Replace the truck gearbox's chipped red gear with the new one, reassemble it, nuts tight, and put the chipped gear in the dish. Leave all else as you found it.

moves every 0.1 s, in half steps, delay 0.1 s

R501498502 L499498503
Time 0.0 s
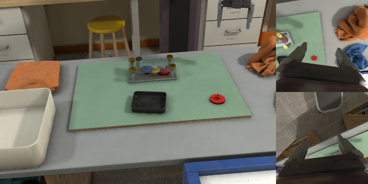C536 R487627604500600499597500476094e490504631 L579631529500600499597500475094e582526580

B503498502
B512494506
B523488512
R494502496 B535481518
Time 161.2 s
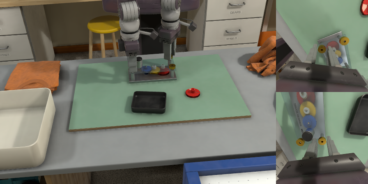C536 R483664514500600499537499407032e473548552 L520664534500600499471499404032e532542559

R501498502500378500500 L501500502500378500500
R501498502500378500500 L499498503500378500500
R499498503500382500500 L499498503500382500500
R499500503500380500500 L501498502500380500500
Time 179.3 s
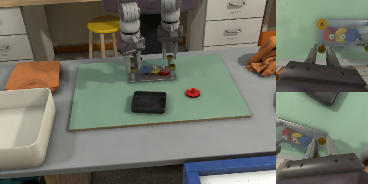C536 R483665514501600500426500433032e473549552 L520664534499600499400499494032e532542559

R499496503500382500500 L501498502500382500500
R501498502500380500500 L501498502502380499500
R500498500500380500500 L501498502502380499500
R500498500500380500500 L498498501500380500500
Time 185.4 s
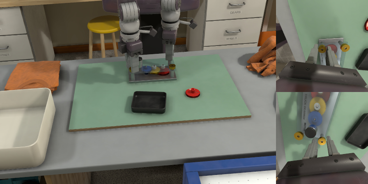C536 R483665514500600499547499412032e473549552 L520664535500600500480499402028e531542558

R498484501500494500500 L501482502500490500500
R494468507498484501500 L505470490500474500500
R485452512498472501500 L511456472498450501500
R465450521500462500500 L522466449500434500500
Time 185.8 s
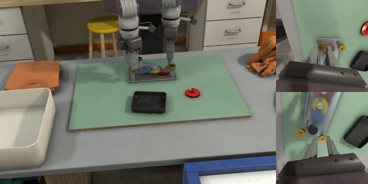C536 R482659515500600499557499418032e472545556 L521659532499600499500499400028e534539560

R442460532502458499500 L529494428500428500500
R427472540502460499500 L535518415500428500500
R423478541501460502500 L536524412499430498500
R422478544501458502500 L537522410499428498500
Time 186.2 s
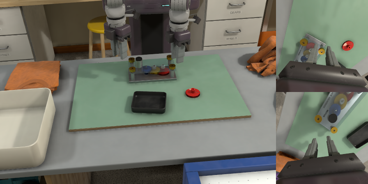C536 R467652522501600499579498439032e463537563 L528660514499600500551500414028e539544551

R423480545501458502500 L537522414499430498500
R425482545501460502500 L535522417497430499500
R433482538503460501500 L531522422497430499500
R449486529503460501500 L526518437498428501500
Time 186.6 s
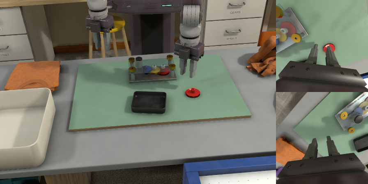C536 R452648531501600499594499465032e455532570 L536665496500600500588500452028e543555541

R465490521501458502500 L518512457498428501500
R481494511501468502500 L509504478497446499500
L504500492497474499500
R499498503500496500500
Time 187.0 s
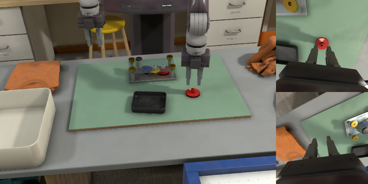C536 R447647533501600500599499487032e452531572 L538666490500600499599500489028e545559538

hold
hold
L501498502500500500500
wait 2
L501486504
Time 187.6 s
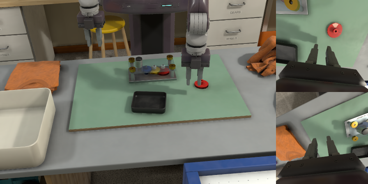C536 R447647533501600499599499487032e452531572 L538666490500600499599500489028e545559538

L506476511
L523488532
L539512554
L546534562
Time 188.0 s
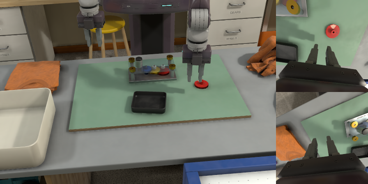C536 R447647533501600499599499487032e452531572 L541664494500600499599500489028e547555541

L542544555
L523540532
L507532512
L501518504
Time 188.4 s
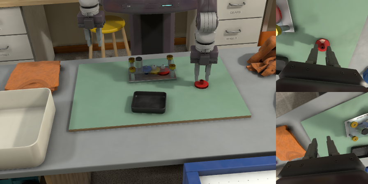C536 R447647533501600499599499487032e452531572 L548673503499600499599500489028e550558540

hold
hold
L501498502500500500483
hold
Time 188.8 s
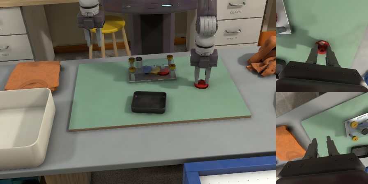C536 R447647533501600499599499487032e452531572 L548675503500600499599500489028e550558540

hold
hold
L498498501
L497486499498500501496
L492472496496500501500
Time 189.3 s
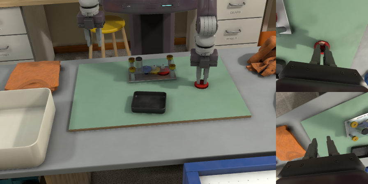C536 R447647533501600499599499487032e452531572 L548675503500600499599500489015e550557540

L470462488496500501500
L446462475496500501500
L425474464496500501500
L410488458497500503500
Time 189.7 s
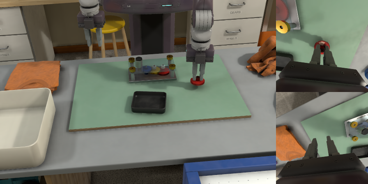C536 R447647533501600499599499487032e452531572 L540667499499600496599501489015e544554542

L404496454497500503500
L404496452494500502500
L407496455494500502500
L409496457495500504500
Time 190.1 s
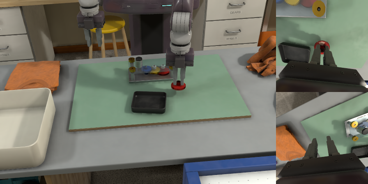C536 R447647533501600499599499487032e452531572 L519666489498600494599501489015e533561539

L412496458495500504500
L419496459494500502500
L440496471494500502500
L464498483495500504500
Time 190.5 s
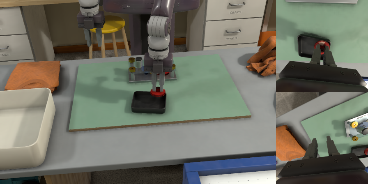C536 R447647533501600499599499487032e452531572 L501666480497600491599502489015e524569537

L485498493
L497498499
hold
hold
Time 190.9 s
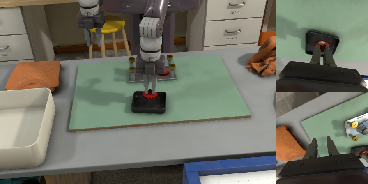C536 R447647533501600499599499487032e452531572 L498666479495599490599504489015e524570537

hold
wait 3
L503514501498500501500
L503528501496500501500
L500532500494500502500
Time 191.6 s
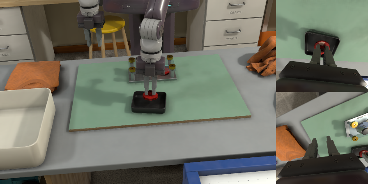C536 R447647533501600499599499487032e452531572 L498669479495599489599504489015e524572537

L500526500494500502500
L501516502
hold
hold
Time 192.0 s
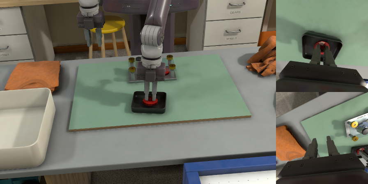C536 R447647533501600499599499487032e452531572 L498673478494599486599504489015e523574537

L501498502500500500513
hold
hold
hold
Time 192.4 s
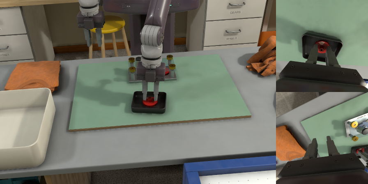C536 R447647533501600499599499487032e452531572 L498673478494599487599504489028e523574537

L503496501
L503484501
L501468504
L503442508
L507420514
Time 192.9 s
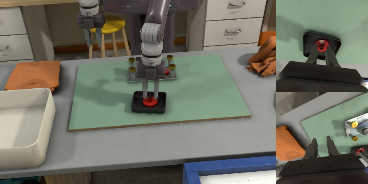C536 R447647533501600499599499487032e452531572 L498668479494599486599504489028e524568538

L516414537
L526422559
L531432572
L531446572
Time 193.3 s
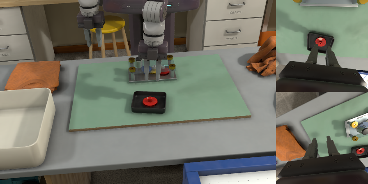C536 R447647533501600500599499487032e452531572 L502651487494599486599504489028e528550547

L524460555
L515476535
L509488518
hold
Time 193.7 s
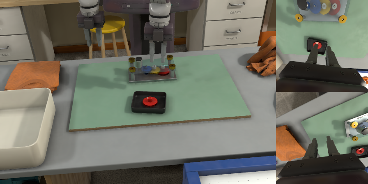C536 R447647533501600499599499487032e452531572 L506644497494599486599504489028e531542554

hold
hold
hold
hold
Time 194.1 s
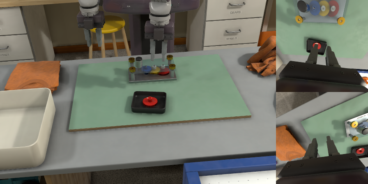C536 R447647533501600499599499487032e452531572 L506644498494599486599504489028e531542554

hold
hold
hold
hold
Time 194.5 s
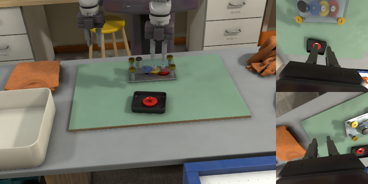C536 R447647533501600499599499487032e452531572 L506644498494599487599504489028e531542554

hold
hold
hold
hold
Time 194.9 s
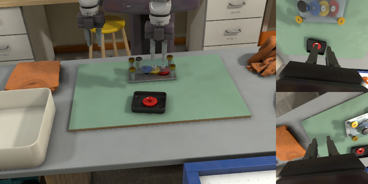C536 R447647533501600499599499487032e452531572 L506644498494599487599504489028e531542554

done
